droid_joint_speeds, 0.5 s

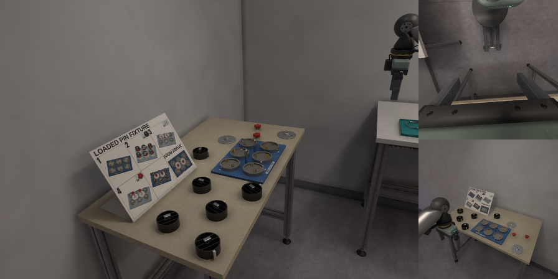R joints 15 2 6 64 0 114 -9, 399 -59 362, 0 0 -100, 0 100 0, 110. Torso joints 355. Base. Camera 491 1132 699, 46 -78 -43, -88 -48 -8

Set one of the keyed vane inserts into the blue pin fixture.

[0.00, 0.00, 0.00, 0.00, 0.00, 0.00, 0.00, 0.00, 0.000, 0.195, 0.000, -0.003]
